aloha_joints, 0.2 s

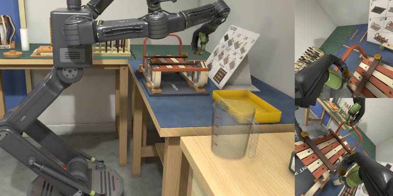R joints 97 15 -78 33 120 -99 -81, 586 -113 1012, 0 1 -100, -28 96 1, 19, tips 15 29 124, 24 64 125, 7 63 126, -10 43 56, -22 42 51. L joints 136 11 -114 98 109 -104 137, 433 88 1072, 1 1 -100, -41 -91 -1, 20, tips 15 -29 124, 24 -64 125, 7 -64 125, -10 -42 56, -22 -42 51. Torso joints 344. Base. Camera 120 -1477 1264, 16 93 -33, 99 -16 4
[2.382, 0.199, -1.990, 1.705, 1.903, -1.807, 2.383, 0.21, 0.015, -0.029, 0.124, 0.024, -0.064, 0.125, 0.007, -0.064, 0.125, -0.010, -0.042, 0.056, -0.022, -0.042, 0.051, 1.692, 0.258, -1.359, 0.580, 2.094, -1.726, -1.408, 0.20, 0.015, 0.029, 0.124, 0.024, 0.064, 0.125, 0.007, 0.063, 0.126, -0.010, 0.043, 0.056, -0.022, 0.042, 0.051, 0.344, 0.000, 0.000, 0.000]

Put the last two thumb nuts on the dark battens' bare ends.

[2.371, 0.107, -2.013, 1.713, 2.076, -1.822, 2.677, 0.06, 0.016, -0.042, 0.121, 0.023, -0.057, 0.123, 0.006, -0.056, 0.122, -0.011, -0.042, 0.057, -0.021, -0.041, 0.052, 1.699, 0.203, -1.366, 0.511, 2.094, -1.819, -1.530, 0.05, 0.016, 0.043, 0.120, 0.023, 0.057, 0.123, 0.006, 0.056, 0.123, -0.010, 0.043, 0.056, -0.021, 0.041, 0.051, 0.344, 0.000, 0.000, 0.000]
